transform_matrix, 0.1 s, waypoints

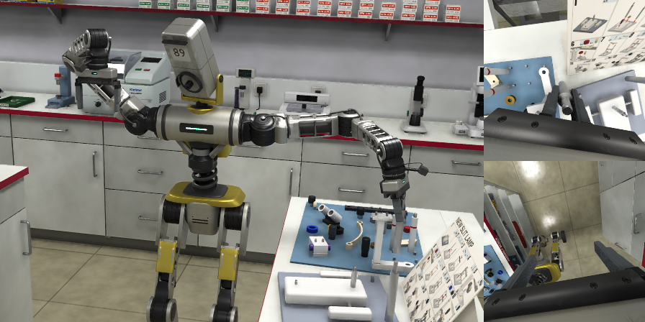R 301 -269 483, 0 0 -100, 0 -100 0, 110. L 292 684 213, 10 24 -96, 93 -36 0, 22. Base. Camera 2003 468 846, -95 -15 -28, -17 98 4
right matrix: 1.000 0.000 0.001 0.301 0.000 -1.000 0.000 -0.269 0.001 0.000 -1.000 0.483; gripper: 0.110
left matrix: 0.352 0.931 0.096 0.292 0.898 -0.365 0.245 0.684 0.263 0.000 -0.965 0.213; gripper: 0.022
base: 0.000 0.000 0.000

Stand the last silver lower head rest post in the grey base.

right matrix: 1.000 0.000 0.001 0.301 0.000 -1.000 0.001 -0.269 0.001 -0.001 -1.000 0.483
left matrix: 0.367 0.925 0.101 0.313 0.893 -0.380 0.240 0.666 0.260 0.002 -0.966 0.211; gripper: 0.000
base: -0.001 0.000 0.000
